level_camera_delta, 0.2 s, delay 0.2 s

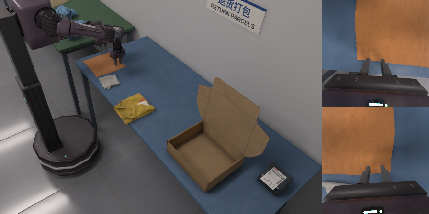R -283 1204 1694, -5 100 8, 79 -1 62, 30. L -416 1210 1862, 7 99 -8, -79 0 -61, 30. Base. Camera 2042, 2 70 71, 100 -4 0

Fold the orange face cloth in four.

R512507509498500503500 L512507509498500503500 B500500500
